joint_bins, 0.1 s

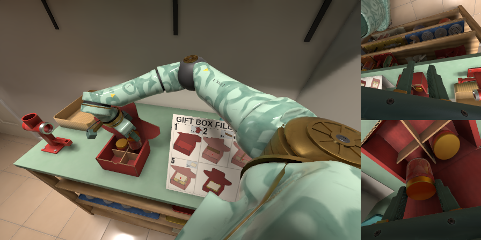R joints 97 29 -105 86 -136 110 -72, 534 -223 142, 3 -33 -94, 100 7 0, 50. L joints 80 53 -64 91 132 -107 -20, 521 255 237, 2 -39 -92, 100 0 2, 24. Torso joints 338. Base. Head -48 42. Camera 122 -62 581, 50 -55 -67, -74 -67 0

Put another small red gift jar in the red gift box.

122 126 127 124 126 122 131 93 128 128 128 128 128 128 128 56 128 128 128 128 128 128
